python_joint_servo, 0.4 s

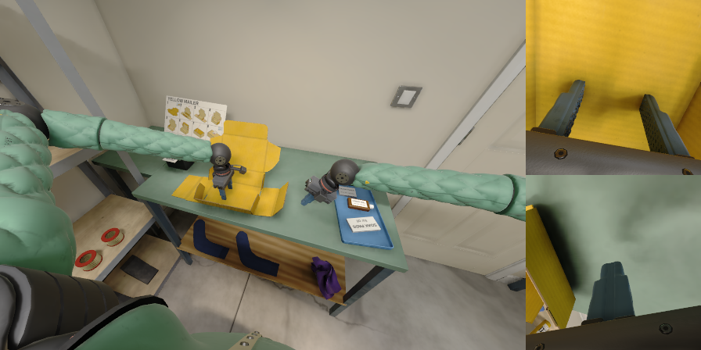R joints 84 41 -102 118 -92 50 -108, 631 0 887, -3 49 -87, 4 -87 -49, 0. L joints 101 64 -123 122 81 -68 -30, 615 345 855, 0 0 -100, -100 -3 0, 59. Torso joints 680. Base. Head 17 41. Camera 140 26 1446, 71 22 -67, 29 -96 0
right.servo_j([1.474, 0.722, -1.778, 2.065, -1.612, 0.876, -1.891])
right.gripper.move(0.000)
left.servo_j([1.763, 1.119, -2.147, 2.128, 1.417, -1.182, -0.522])
left.gripper.move(0.059)
torso.move(0.680)
base.move(0.000, 0.000, 0.000)
head.move(0.299, 0.721)

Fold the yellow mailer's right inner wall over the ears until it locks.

right.servo_j([1.373, 0.634, -1.751, 2.005, -1.651, 0.712, -1.887])
left.servo_j([1.751, 1.113, -2.154, 2.120, 1.407, -1.171, -0.520])
torso.move(0.678)
